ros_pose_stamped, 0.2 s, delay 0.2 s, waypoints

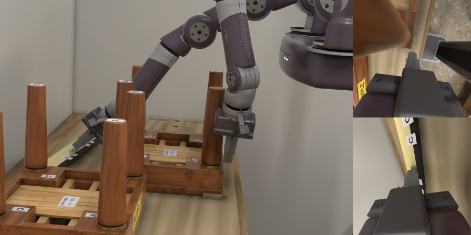R 690 -241 908, 69 -24 -68, -68 10 -73, 0. L 260 -13 973, 6 -31 -95, -100 0 -7, 0. Base. Camera 328 1412 1391, 5 -97 -22, -100 -6 6
right_pose: {position: {x: 0.6901, y: -0.2413, z: 0.9077}, orientation: {x: -0.577, y: 0.712, z: -0.339, w: 0.211}}
right_gripper: {position: 0.0000}
left_pose: {position: {x: 0.2598, y: -0.0127, z: 0.9731}, orientation: {x: 0.694, y: -0.702, z: 0.134, w: 0.087}}
left_gripper: {position: 0.0000}
base: {forward: 0.0000, left: 0.0000, turn_left: 0.000}

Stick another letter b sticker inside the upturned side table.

right_pose: {position: {x: 0.6893, y: -0.2414, z: 0.9148}, orientation: {x: -0.580, y: 0.707, z: -0.341, w: 0.217}}
left_pose: {position: {x: 0.2596, y: -0.0129, z: 0.9725}, orientation: {x: 0.692, y: -0.704, z: 0.136, w: 0.084}}
base: {forward: 0.0001, left: 0.0007, turn_left: 0.000}
